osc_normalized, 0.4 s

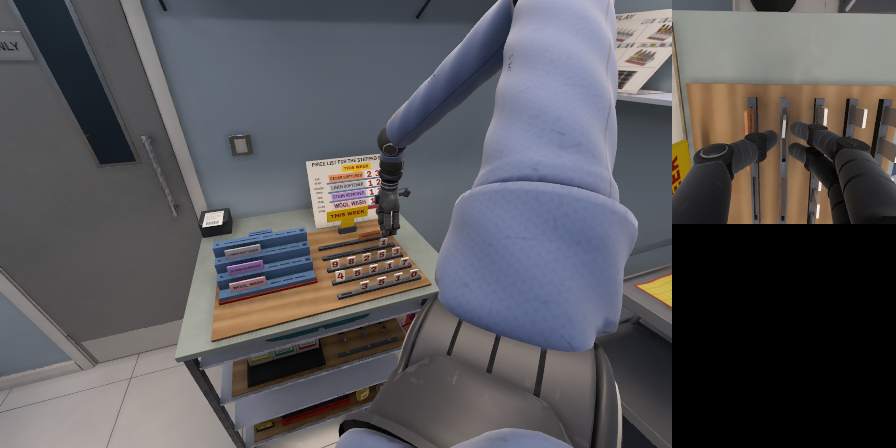R 465 -826 954, 0 -4 -100, -80 60 -2, 14, tips 0 -19 176, 15 17 178, -15 17 178. Base. Head -51 33. Camera 107 -80 1516, 52 -65 -55, -78 -62 0

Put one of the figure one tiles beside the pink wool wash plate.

[0.000, 0.002, -0.083, 0.025, -0.005, 0.054, 0.82, 0.000, 0.000, 0.000, 0.000, 0.000, 0.000, 0.000, 0.000, 0.000, 0.000, 0.000, 0.000, 0.000, 0.000]
